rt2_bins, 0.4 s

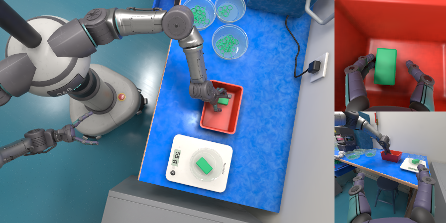R 260 -6 158, 33 94 -7, 94 -32 11, 83, tips 0 -50 96, 8 49 97, -8 49 97. L 399 425 22, 35 42 -83, 71 -70 -5, 52, tips 0 32 96, 8 -31 97, -8 -31 97. Camera 444 152 1056, -11 8 -99, 53 85 1

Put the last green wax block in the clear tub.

0 128 128 128 128 128 128 0 128 128 128 128 128 128 128 128 128 128 128 127 128 128 128 119 128 124 128 128 132 128 128 132 128
